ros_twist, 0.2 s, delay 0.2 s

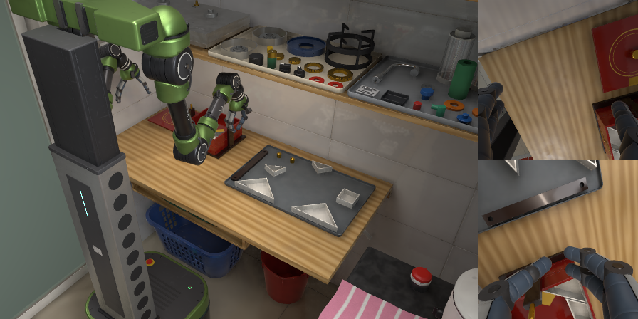R 514 -154 177, -15 5 -99, -96 25 15, 15, tips 0 -17 145, 12 15 147, -12 15 147. L 401 344 237, 0 0 -100, 91 -41 0, 126, tips 0 75 145, 12 -74 147, -12 -74 147. Base. Camera -796 -1097 1183, 66 47 -59, 57 -82 -1

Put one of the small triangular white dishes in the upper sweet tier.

right_twist: {linear: {x: 0.125, y: -0.248, z: -0.072}, angular: {x: 0.00, y: -0.06, z: -0.39}}
right_gripper: {position: 0.015}
right_thumb: {thumb_x: 0.000, thumb_y: 0.000, thumb_z: 0.000}
right_index: {index_x: 0.000, index_y: 0.000, index_z: 0.000}
right_middle: {middle_x: 0.000, middle_y: 0.000, middle_z: 0.000}
left_twist: {linear: {x: 0.000, y: 0.000, z: 0.000}, angular: {x: 0.00, y: 0.00, z: 0.00}}
left_gripper: {position: 0.126}
left_thumb: {thumb_x: 0.000, thumb_y: 0.000, thumb_z: 0.000}
left_index: {index_x: 0.000, index_y: 0.000, index_z: 0.000}
left_middle: {middle_x: 0.000, middle_y: 0.000, middle_z: 0.000}
cmd_vel: {linear: {x: 0.000, y: 0.000}, angular: {z: 0.00}}
